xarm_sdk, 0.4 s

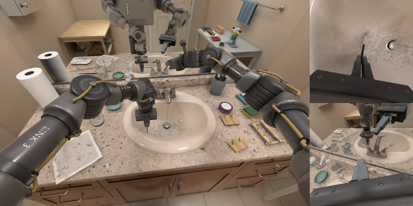R 833 -136 1088, 75 47 -47, 53 -85 0, 0. L 603 2 826, 7 0 -100, 4 -100 0, 5. Base. Head -5 44. Camera 132 -7 1463, 71 -6 -70, -8 -100 0
right.set_servo_cartesian([832.6, -136.4, 1087.7, -179.8, -62.0, 31.9])
right.set_gripper_position(0)
left.set_servo_cartesian([603.2, 2.4, 826.3, 179.8, -3.8, 2.1])
left.set_gripper_position(38)
base.move(0.0, 0.0, 0.0)
head.move(-4.5, 44.5)

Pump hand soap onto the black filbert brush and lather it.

right.set_servo_cartesian([832.4, -135.8, 1087.8, -179.8, -62.0, 32.0])
right.set_gripper_position(3)
left.set_servo_cartesian([565.8, 0.3, 825.0, 179.9, -3.9, 2.2])
left.set_gripper_position(0)
